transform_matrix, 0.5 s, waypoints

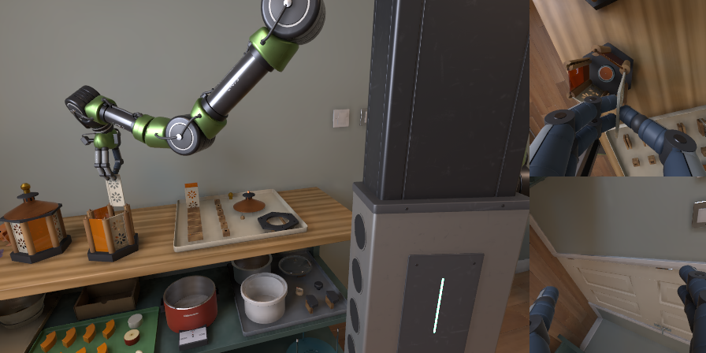R 476 -258 247, 84 -8 -54, 53 -5 84, 126, tips 0 -75 146, 12 74 147, -12 74 147. L 300 795 241, -11 0 -99, 98 -17 -11, 0, tips 0 9 145, 12 -7 146, -12 -6 147. Base. Camera -594 288 487, 96 1 -29, 0 -100 -3
right matrix: 0.098 0.533 0.841 0.476 0.995 -0.053 -0.082 -0.258 0.001 0.845 -0.535 0.247; gripper: 0.126; thumb: 0.000 -0.075 0.146; index: 0.012 0.074 0.147; middle: -0.012 0.074 0.147
left matrix: 0.169 0.980 -0.109 0.300 0.985 -0.170 0.003 0.795 -0.016 -0.108 -0.994 0.241; gripper: 0.000; thumb: 0.000 0.009 0.145; index: 0.012 -0.007 0.146; middle: -0.012 -0.006 0.147
base: 0.000 0.000 0.000

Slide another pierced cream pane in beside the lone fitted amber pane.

right matrix: 0.098 0.533 0.841 0.476 0.995 -0.054 -0.082 -0.258 0.002 0.845 -0.535 0.247
left matrix: 0.169 0.980 -0.109 0.300 0.985 -0.170 0.002 0.794 -0.016 -0.108 -0.994 0.180; thumb: 0.000 0.002 0.141; index: 0.012 -0.002 0.144; middle: -0.012 0.001 0.143
